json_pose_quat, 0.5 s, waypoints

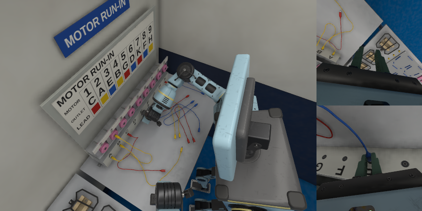R 559 -336 859, 39 -41 -82, 32 90 -30, 12. L 362 204 1144, 10 2 -100, -15 99 0, 30. Base. Camera 355 273 1910, 10 -56 -83, -99 -17 -1
{"right": {"position": [0.559, -0.336, 0.859], "rotation": [0.230, 0.121, 0.947, -0.188], "gripper": 0.012}, "left": {"position": [0.362, 0.204, 1.144], "rotation": [0.048, -0.073, 0.996, 0.005], "gripper": 0.030}, "base": [0.000, 0.000, 0.000]}

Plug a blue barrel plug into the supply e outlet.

{"right": {"position": [0.573, -0.340, 0.859], "rotation": [0.230, 0.118, 0.949, -0.183], "gripper": 0.000}, "left": {"rotation": [0.056, -0.073, 0.996, 0.005]}}
